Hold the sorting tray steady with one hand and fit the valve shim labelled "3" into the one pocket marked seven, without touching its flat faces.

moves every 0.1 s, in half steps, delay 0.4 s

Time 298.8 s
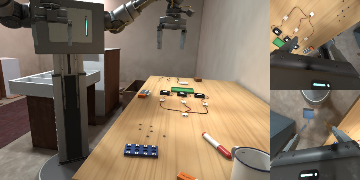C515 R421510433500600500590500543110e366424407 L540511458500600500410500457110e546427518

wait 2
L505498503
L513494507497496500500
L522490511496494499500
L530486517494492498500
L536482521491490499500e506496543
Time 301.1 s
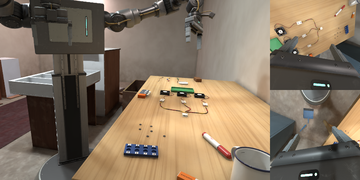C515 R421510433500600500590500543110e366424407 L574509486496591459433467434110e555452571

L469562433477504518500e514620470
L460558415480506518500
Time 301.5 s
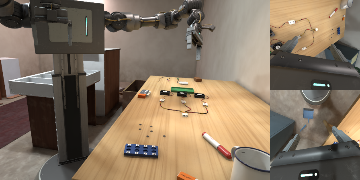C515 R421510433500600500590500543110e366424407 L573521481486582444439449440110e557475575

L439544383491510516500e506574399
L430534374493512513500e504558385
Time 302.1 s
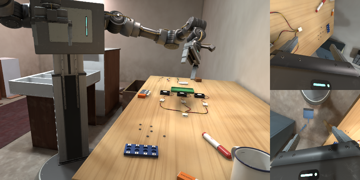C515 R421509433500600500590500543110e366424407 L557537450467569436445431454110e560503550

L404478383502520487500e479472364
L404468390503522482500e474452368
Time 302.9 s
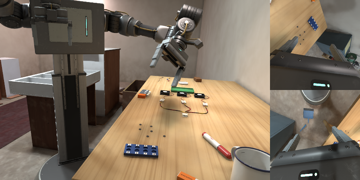C515 R421510433500600500590500543110e366424407 L521531403463577448425442469110e551494497

L499492474512498467500e459426451
L518500488512496469500e464438462
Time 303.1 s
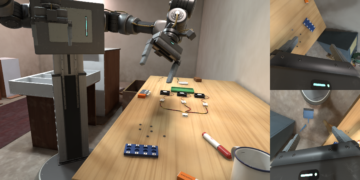C515 R421510433500600500590500543110e366424407 L515527396469581451417452472110e547485487

L531506498513492475500e473454476
L539510504511490478500e478460482
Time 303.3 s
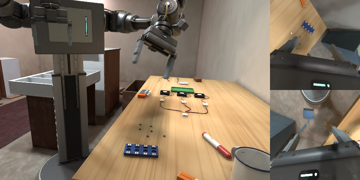C515 R420510433500600500590500543110e366424407 L512525392478586454411463473110e542477480

L541512507510490480500e484466488
L542512510510490483500e487474493
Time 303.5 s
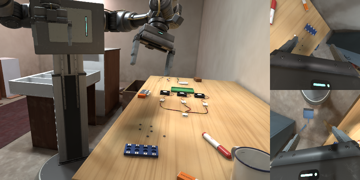C515 R420510433500600500590500543110e366424407 L513524390489590457408474471110e538471476

L540508509509490484500e485476490
L537506510508490486500e489480495
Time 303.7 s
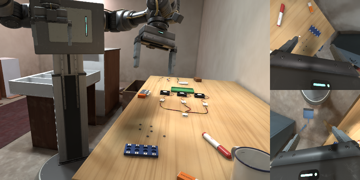C515 R421510433500600500590500543110e366424407 L517525390497592461407483467110e536467474

L530504509505492489500e494486498
L524502507505494493500e496490499
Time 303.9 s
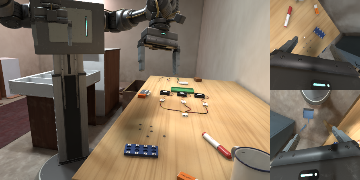C515 R421510433500600500590500543110e366424407 L521527391504593464408490463110e535464474

L518500506503496495500
hold
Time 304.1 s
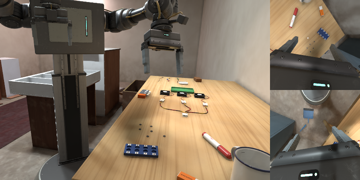C515 R421510433500600500590500543110e366424407 L525527392510594467409495460110e533462473

L502500501
L500500500
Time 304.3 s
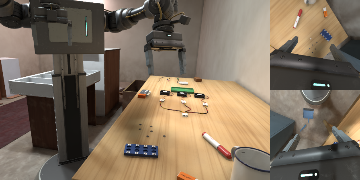C515 R421510433500600500590500543110e366424407 L528528393513594468409498458110e533461473

hold
hold
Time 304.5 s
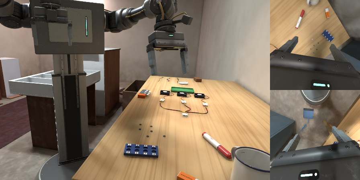C515 R421510433500600500590500543110e366424407 L529528393514594469410500457110e533460472

L500502500
R500508500e500508500 L500508500e500508500
R500522500e500522500 L499522502e500520500
R500538500e500538500 L499538502e500536500
R500550500e501548498 L500550500e500548500
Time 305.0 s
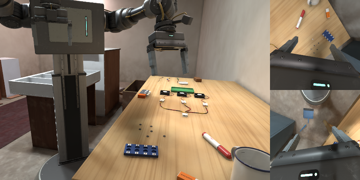C515 R421510433500600500590500543110e366424407 L529528393514594469410500457110e533461472

R500558500e502554497 L501558498e501554498
R500556500e502552497 L500556500e500554500
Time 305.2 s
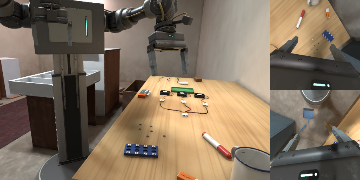C515 R421511433500600500590500543110e366426407 L529529393514594469410500457110e533462472

R500548500e501548498 L500548500e500548500
R499542502e500544500 L500542500e500544500
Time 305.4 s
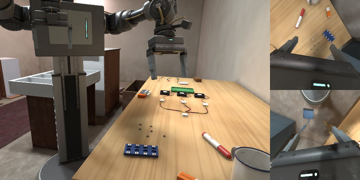C515 R421515433500600500590500543110e366431407 L529533393514594469410500457110e533467472

R499544502e500544500 L500542500e500544500
R500546500e500544500 L499544502e500544500
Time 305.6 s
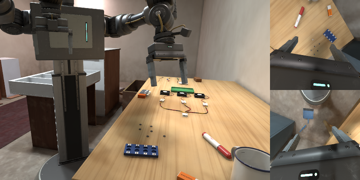C515 R421521433500600500590500543110e367436406 L529539393514594469410500457110e533473472

R500544500e500544500 L500542500e500542500
R500542500e499544502 L500542500e500542500
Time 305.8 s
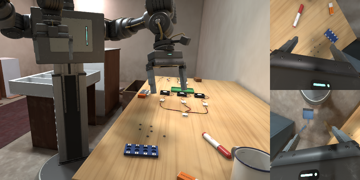C515 R421526433500600500590500543110e367441406 L529544393514594469410500457110e533477472

R499538502e496542502 L500538500e500542500
R500528500e494534505 L499530502e497536500
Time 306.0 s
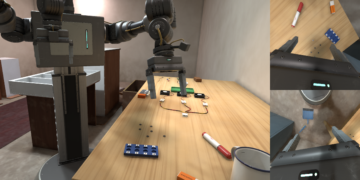C515 R421530433500600500590500543110e367445406 L529549393514594469410500457110e533482472

R500514500
hold
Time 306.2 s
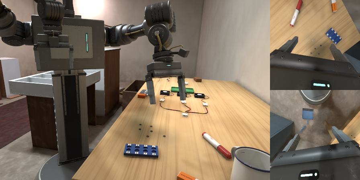C515 R421535433500600500590500543110e367450406 L529553393514594469410500457110e533486472

hold
hold
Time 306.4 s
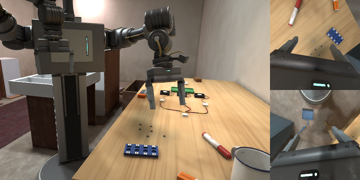C515 R420539433500600500590500543110e366454407 L529557393514594469410500457110e533490473

hold
R505502496501504498460 L500510500500500500460
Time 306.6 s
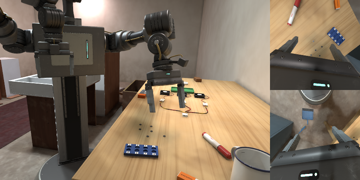C515 R421539433500600500590500543110e366454407 L529558393514594469410500457110e533490473

R510504493504508498500 L500522500500500500460e500504497
R520508485508516496500 L500542500498500499460e503508500
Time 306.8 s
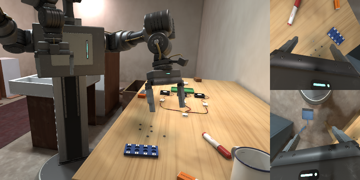C515 R421539433500600500590500543110e366454407 L529557393514594469410500457110e533490473

R529512477510522493500 L498558499500500497460
R539514469513530489500 L500568500500500500460
